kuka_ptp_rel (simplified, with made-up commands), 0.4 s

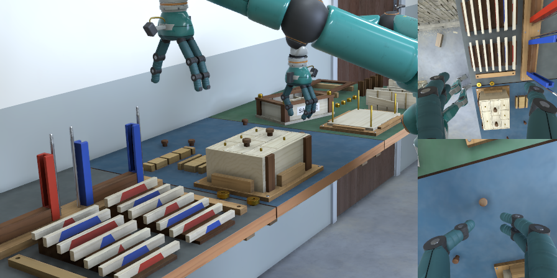R joints 96 81 -68 95 96 -87 -118, 534 -340 91, 0 1 -100, -90 44 0, 44, tips 0 -31 146, 12 30 146, -12 30 147. L joints 136 62 -91 40 -75 109 -16, 620 364 328, 0 0 -100, 91 -41 0, 126, tips 0 75 145, 12 -74 147, -12 -74 147. Torso joints 392. Base. Camera 24 1688 598, 36 -89 -27, -93 -36 -5

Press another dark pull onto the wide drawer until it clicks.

R: PTP_REL {A1 -3.71, A2 1.13, A3 -0.47, A4 -1.42, A5 -0.98, A6 3.51, A7 -3.37}
R: GRIP(44.6)
L: PTP_REL {A1 0.02, A2 0.06, A3 0.01, A4 0.13, A5 0.01, A6 0.00, A7 0.08}
